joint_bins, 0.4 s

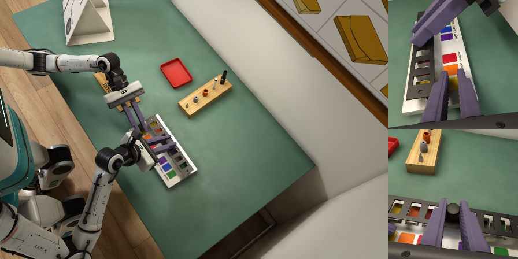R joints 23 31 -31 122 15 -73 -148, 565 -150 58, 80 19 -58, 23 -97 0, 21. L joints 34 15 -34 95 -112 72 -40, 494 -65 33, 14 -81 -57, -99 -17 0, 15. Torso joints 288. Camera 381 -543 1080, 25 36 -90, 91 -40 9

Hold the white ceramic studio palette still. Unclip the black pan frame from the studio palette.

132 150 152 124 158 130 120 22 139 121 126 124 126 132 136 88 127
